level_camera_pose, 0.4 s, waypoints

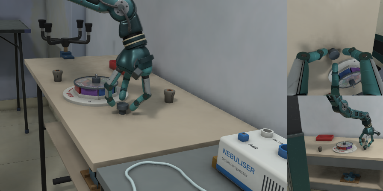R -41 301 861, -24 97 11, -88 -26 40, 48, tips 0 -32 152, 28 16 153, -28 16 152. Base. Camera 338, 2 31 95, 100 -5 0
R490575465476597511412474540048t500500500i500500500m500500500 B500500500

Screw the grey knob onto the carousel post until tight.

R490577465477597511412474540023t500512499i489493499m510494499
